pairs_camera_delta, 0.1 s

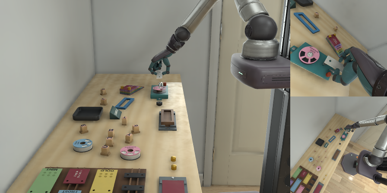R 72 -107 1698, 1 95 32, -100 0 5, 13, tips 18 26 107, 17 65 108, 6 45 65, -10 42 58, -22 41 53. Base. Camera 516, -1 -95 -32

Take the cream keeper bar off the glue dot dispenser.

position x=+3 y=-20 z=+71 rotation rx=+0.1 ry=+0.0 rz=+0.0 grip=-13 thumb thumb_x=+0 thumb_y=+2 thumb_z=-1 index index_x=+1 index_y=-4 index_z=-2 middle middle_x=+0 middle_y=+0 middle_z=+0 ring ring_x=+0 ring_y=-1 ring_z=+0 little little_x=+0 little_y=+0 little_z=+0 | base forward=+0 left=+0 turn_left=+0.0
